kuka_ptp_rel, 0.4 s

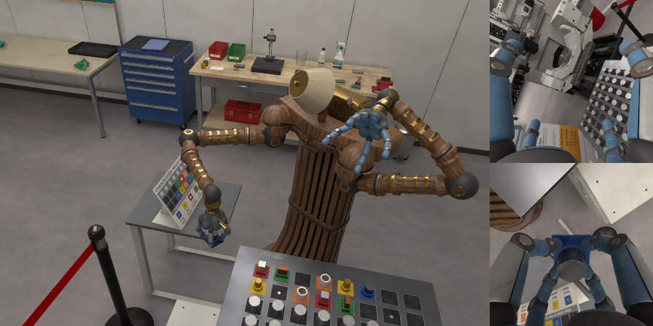R joints 40 91 -93 114 -90 87 -58, 607 -113 1009, -1 0 -100, 66 -75 -1, 48, tips 0 -34 178, 35 0 178, 0 33 178, -33 0 178. L joints 98 112 1 131 -75 100 -39, 337 338 1656, 95 16 -28, 10 -97 -22, 195, tips 0 110 179, 110 0 179, 0 -110 179, -110 0 179. Torso joints 331. Base. Camera 1315 804 2346, -56 -57 -61, -73 68 3

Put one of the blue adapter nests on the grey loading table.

R: PTP_REL {A1 6.98, A2 0.13, A3 -0.40, A4 -5.29, A5 0.43, A6 -0.54, A7 -4.26}
R: GRIP(32.9)
